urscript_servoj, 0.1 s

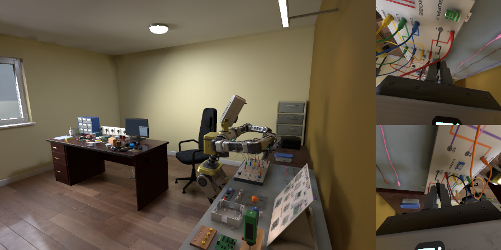R joints 99 22 -89 101 114 -71 -40, 367 51 149, -17 42 -89, -89 -45 -4, 11. L joints 98 79 -92 123 121 -70 -51, 344 204 136, -1 -58 -81, 100 -2 1, 11. Torso joints 321. Base. Camera 503 -1554 671, -46 87 -17, 89 46 -2
servoj([1.7208, 0.3802, -1.5493, 1.7599, 1.9832, -1.2318, -0.6964]) # right
rq_move(230) # right
servoj([1.7049, 1.3783, -1.6054, 2.1476, 2.1113, -1.2191, -0.8955]) # left
rq_move(230) # left
set_torso([0.321])
set_base([0.000, 0.000, 0.0000])

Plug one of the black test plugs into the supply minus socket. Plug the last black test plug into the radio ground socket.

servoj([1.5675, 0.3421, -1.5333, 1.7141, 1.9946, -1.1382, -0.7808]) # right
rq_move(255) # right
servoj([1.5702, 1.4538, -1.6560, 2.1358, 2.1765, -1.0879, -1.0984]) # left
rq_move(255) # left
